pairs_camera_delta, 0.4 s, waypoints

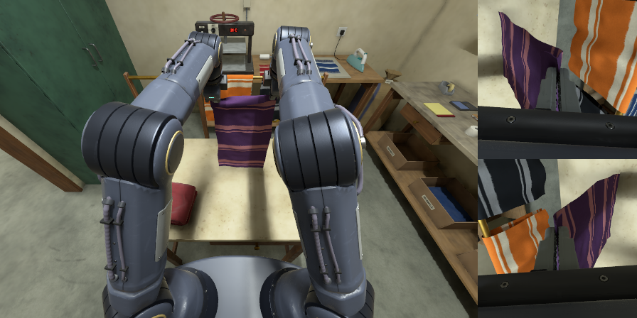R 120 -227 633, 0 17 99, -1 99 -17, 3. L -81 -219 643, 0 18 98, 0 -98 18, 2. Base. Head 0 50. Camera 1599, 0 -64 -77

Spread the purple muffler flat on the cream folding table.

R: grip=+3 | L: position x=+0 y=+0 z=+0 grip=+2 | base forward=+0 left=+0 turn_left=+0.0 | head pan=+0.1 tilt=+0.0
